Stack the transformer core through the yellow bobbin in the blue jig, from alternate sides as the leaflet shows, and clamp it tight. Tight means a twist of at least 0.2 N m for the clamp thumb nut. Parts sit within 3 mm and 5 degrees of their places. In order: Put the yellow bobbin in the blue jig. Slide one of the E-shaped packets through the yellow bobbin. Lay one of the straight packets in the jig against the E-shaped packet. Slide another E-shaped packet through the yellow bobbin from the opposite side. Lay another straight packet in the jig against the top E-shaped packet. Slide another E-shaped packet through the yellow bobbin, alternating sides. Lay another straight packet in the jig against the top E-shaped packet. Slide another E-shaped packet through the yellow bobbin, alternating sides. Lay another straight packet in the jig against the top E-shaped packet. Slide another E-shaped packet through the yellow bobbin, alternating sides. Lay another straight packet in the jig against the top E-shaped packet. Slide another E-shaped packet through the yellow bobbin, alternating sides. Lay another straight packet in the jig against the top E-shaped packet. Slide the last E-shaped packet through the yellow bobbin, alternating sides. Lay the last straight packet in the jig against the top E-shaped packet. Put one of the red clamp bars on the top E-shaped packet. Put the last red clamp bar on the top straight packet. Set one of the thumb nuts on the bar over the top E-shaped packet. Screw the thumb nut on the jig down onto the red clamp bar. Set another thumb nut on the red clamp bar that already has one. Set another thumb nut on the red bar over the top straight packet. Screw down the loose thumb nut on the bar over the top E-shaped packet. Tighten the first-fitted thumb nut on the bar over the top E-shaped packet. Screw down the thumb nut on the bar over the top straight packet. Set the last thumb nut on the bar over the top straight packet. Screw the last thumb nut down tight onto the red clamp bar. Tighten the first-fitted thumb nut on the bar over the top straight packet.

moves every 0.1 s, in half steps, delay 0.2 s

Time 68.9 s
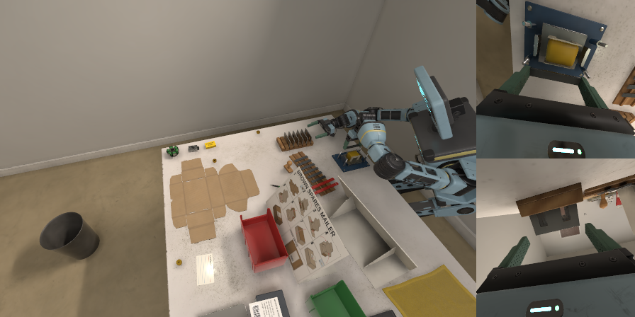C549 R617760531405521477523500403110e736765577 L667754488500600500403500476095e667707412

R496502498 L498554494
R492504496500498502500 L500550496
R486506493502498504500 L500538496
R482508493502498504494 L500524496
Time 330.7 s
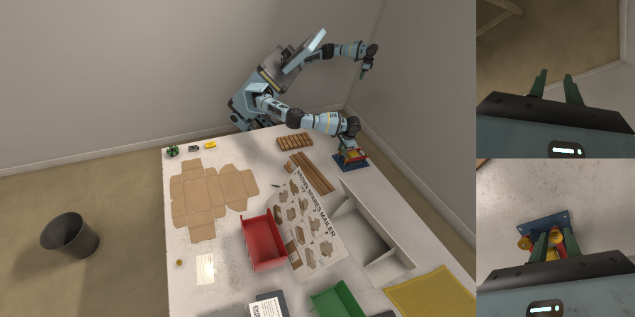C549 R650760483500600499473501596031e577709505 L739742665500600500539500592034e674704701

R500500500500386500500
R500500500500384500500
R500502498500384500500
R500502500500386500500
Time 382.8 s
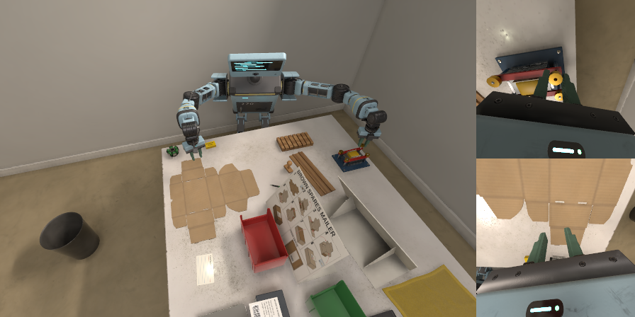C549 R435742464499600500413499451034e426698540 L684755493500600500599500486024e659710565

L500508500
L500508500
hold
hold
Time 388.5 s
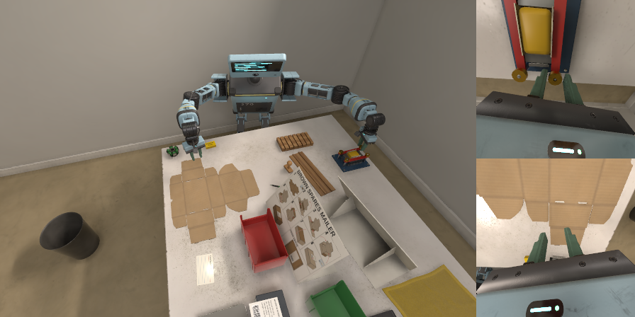C549 R435742464499600500413499451034e426698540 L684760493500600500481500598031e660713565

L500500500498386500500
L500498500498386500500
L502498500500386502500
L500500500500388502500e496494498
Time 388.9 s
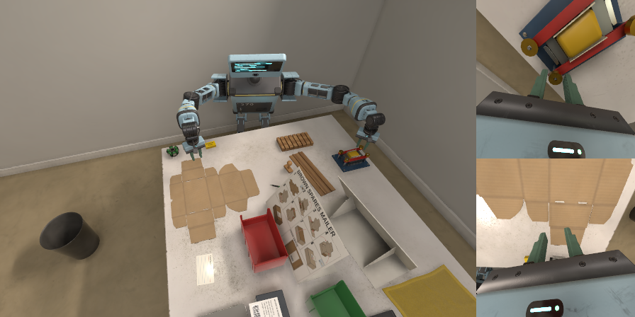C549 R435742464499600500413499451034e426699540 L684760493500600500413501549031e660712565

L500500500500388500500
L500498500500386500500
L500500500500386500500
L500502500500386500500e498494502
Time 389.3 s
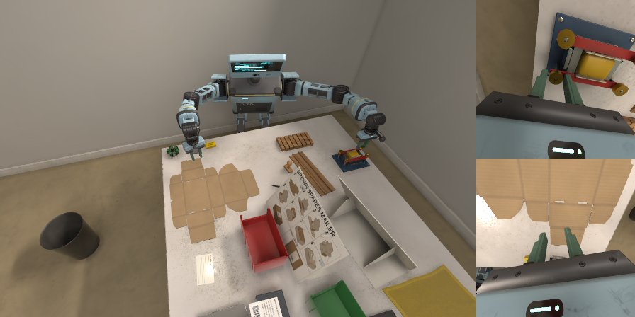C549 R435742464499600500413499451034e426699540 L684759493500600500406500466031e660712565

L500500500498386500500
L500498500498388500500
L500502500500386500500
L500502500500386500500
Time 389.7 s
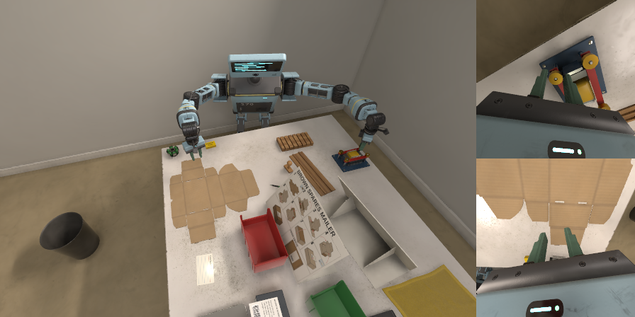C549 R435742464499600500413499451034e426698540 L684759493500600500455500411031e660711565

L500500500498386500500e502498500
L500498500498386500500
L500500500498386500500
Re502500500 L500502500500388502500e500496500
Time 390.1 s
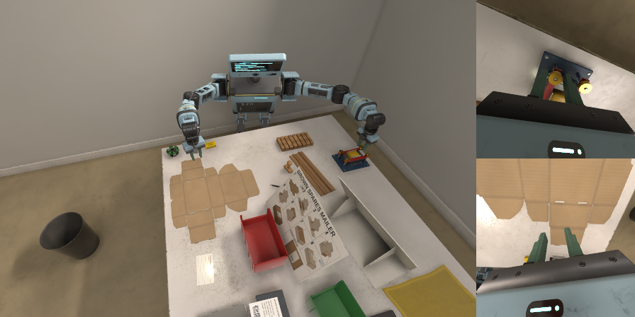C549 R435742464499600500413499451034e426698540 L684759493500600500549500413031e660712565

L500500500500394502468
L500498500500434500500
hold
hold
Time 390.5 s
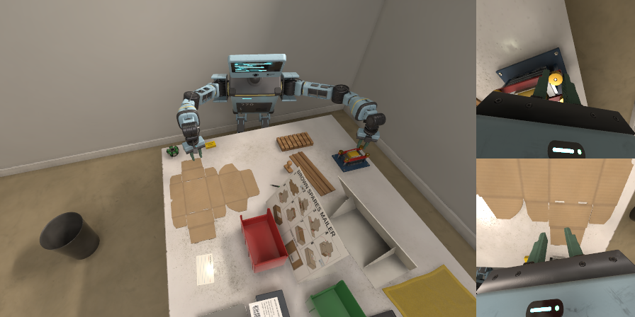C549 R434742464499600500413499451034e426698540 L684760493500600500596500473025e659711565

L500498498500508498500
L500498498500548498500
L500498498500590500500
L500498500500610500500
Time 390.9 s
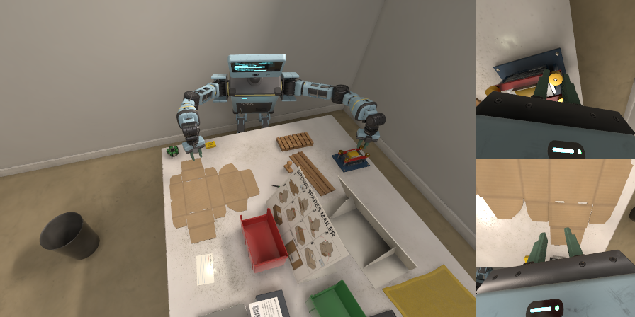C549 R435742464499600500413499451034e426698540 L684760493500600501595500470024e659711565

L500498500500612500500e500498502
L500498500500614500500
L500498500500612500500
L500498500500612500500e500498498
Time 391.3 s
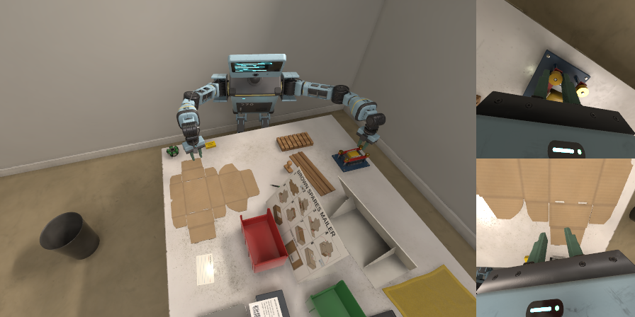C549 R435742464499600500413499451034e426698540 L684760493500600500543500410024e660712565

Re498508498 L500498500500614500500
L500498500500614500500
L500498500500612500500e498496500
L500498500500612500500
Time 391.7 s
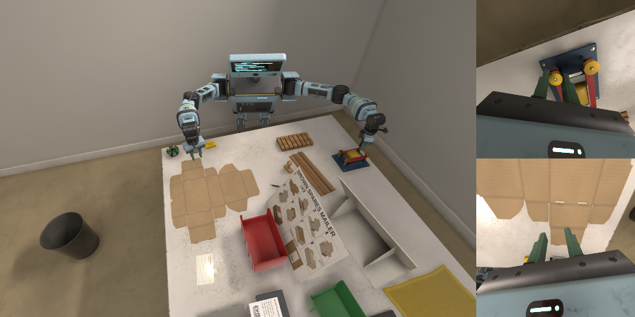C549 R435742464499600500413499451034e426698540 L684760492500600500470500405024e660712565

L500498502500614498500
L500498502500612498500
L500498502502612500500
L500498502502612498500e498496498
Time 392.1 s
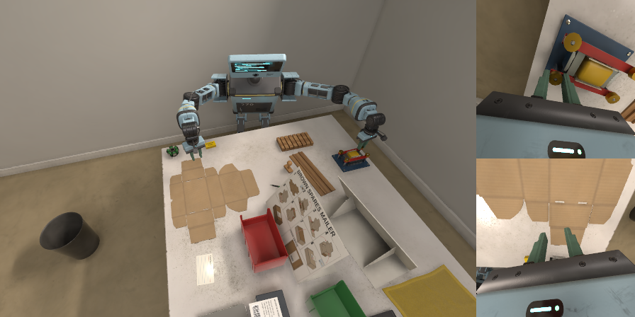C549 R435742464499600500413499451034e425699540 L684760492500600499404500471024e660712565

L500498502502612498500
L502498502502612498500
L502498502500614498500
L502498502500612498500e500498500
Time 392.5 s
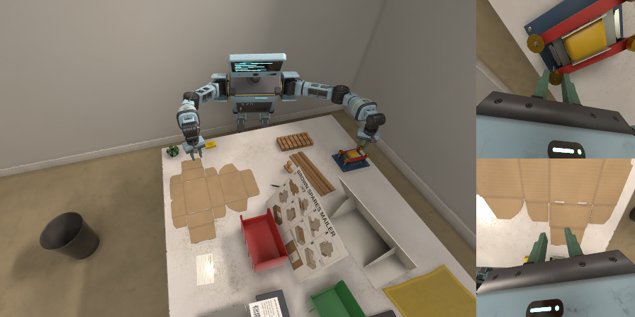C549 R435742464499600500413499451034e425699540 L684760492500600500415500553024e660712565

L502498500500612498500
L502498500500614498500
Re500500500 L502498500500614500500e500496500
L502498500500612500500
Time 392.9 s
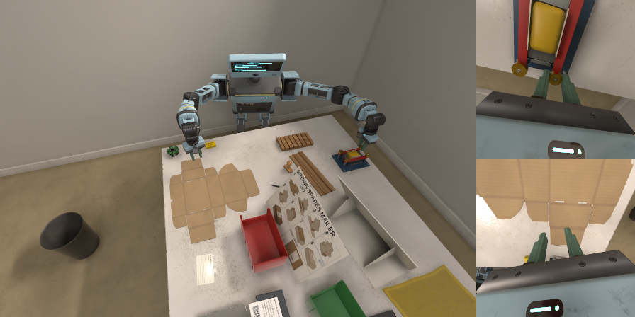C549 R435742464499600500413499451034e425699540 L684760492500600500485500599024e660713565

L502498500500612498500
L502498500500614498500
L502498500500606498500e498496498
L502498500500566500500
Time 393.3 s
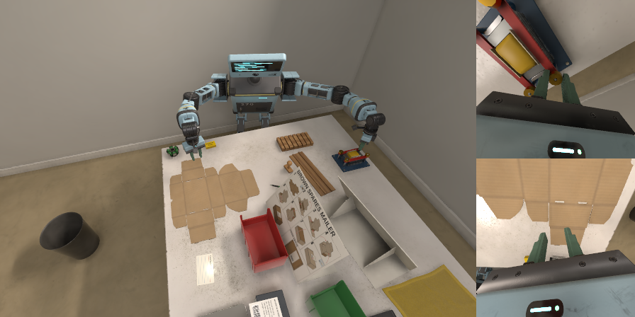C549 R435742464499600500413499451034e425699540 L684760493500600500564500576024e660713565

hold
L502498500500504498500
hold
hold
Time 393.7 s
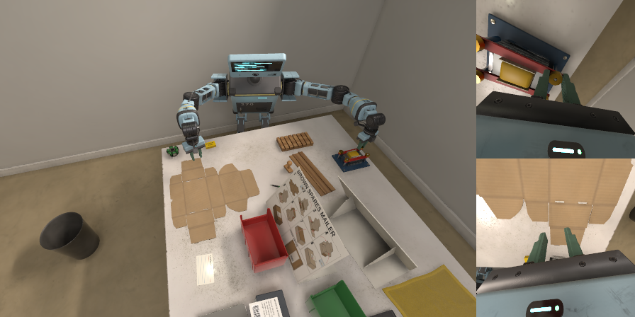C549 R435742464499600500413499451034e425699540 L684760493500600500589500545024e660712565

L502498498500498500510
L502498498500498500508
L500500500
hold
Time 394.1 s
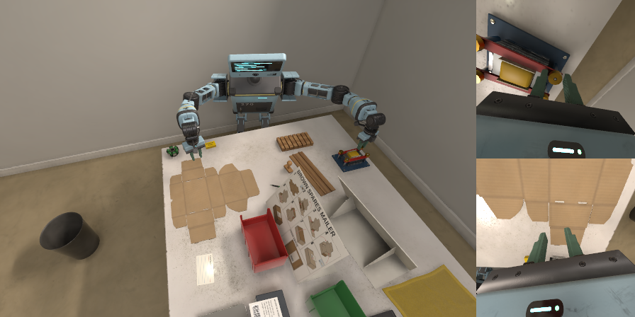C549 R435742464499600500413499451034e425699540 L684760493500600500589500545033e660712565

L500500500500492500500
L500500500500452500500
L498500500500410500500
L500500500500392500500
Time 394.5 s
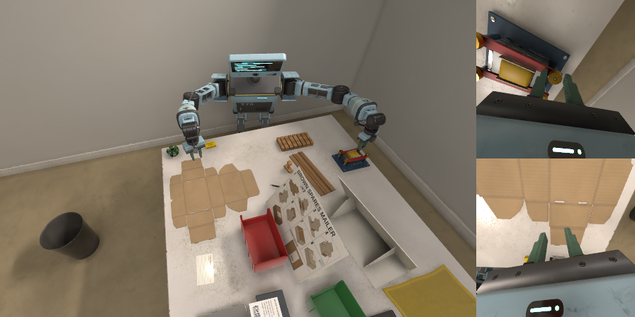C549 R435742464499600500413499451034e425699540 L684760493500600500586500551032e660712565

Re500502500 L500500500500388500500e500496500
L500500500500386500500
L500500500500386500500
L500502500500386500500
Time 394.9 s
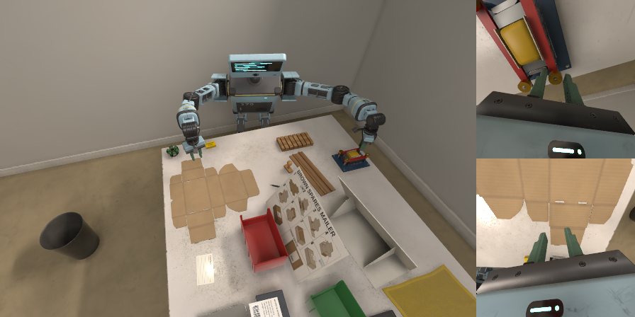C549 R435742464499600500413499451034e425699540 L684760493500600500532500595032e660713565

Re500500500 L500500500500388500500e500494502
L500500500500388500500
L500498500498386500500
L500500502500386500500
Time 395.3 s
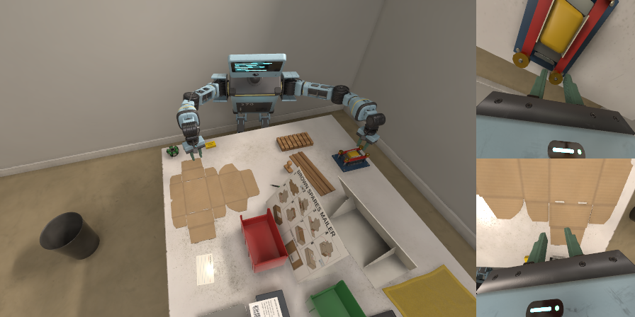C549 R435742464499600500413499451034e425699540 L684760493500600500440500580032e660712565

L500500502500388500500e498496502
L500500500500388500500
L500500500498388500500
L500500500498388500500
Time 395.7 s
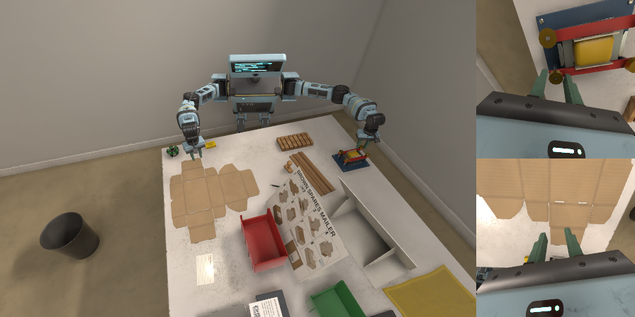C549 R435742464499600500413499451034e425699540 L684760493500600500400500506032e660712565

L500500500500388502500e498498500
L500500500500386502500
L500502500500386500500
Re500502500 L500502500500388500500e500496502
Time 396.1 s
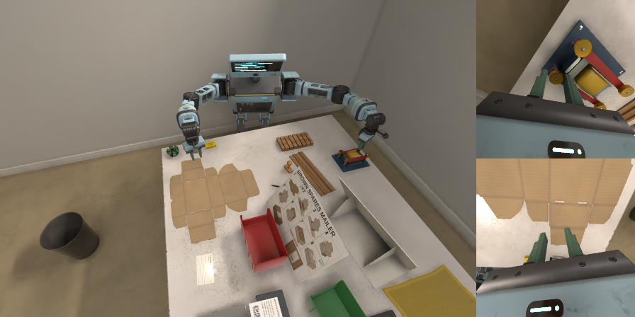C549 R435742464499600500413499451034e425699540 L684759493500600500430500429032e660712565

L500498500498388500500
L500498500498386500500
L500500500500388500500
L500500500500388500500e498496498
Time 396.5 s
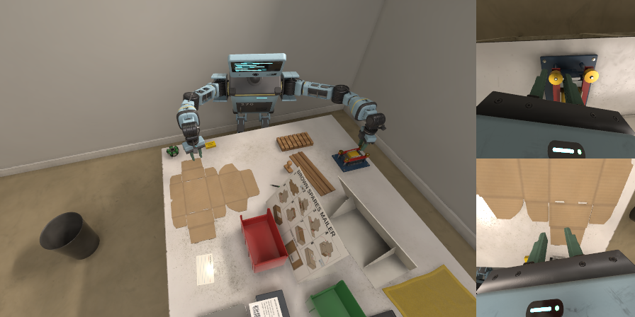C549 R435742464499600500413499451034e425699540 L684759493500600500508500400032e660712565

L500500500498388500500
L500500500498388500500
L500502500500394500468
L500500500500434500500
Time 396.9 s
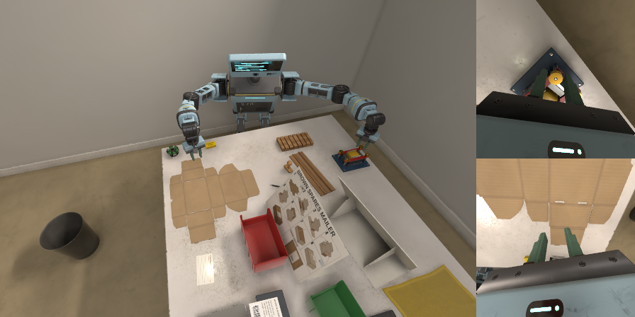C549 R435742464499600500413499451034e425699540 L684759493500600500574500433032e660712565

L500500500500478500500e498494500
hold
L500500500500508500500
L500500500500548500500
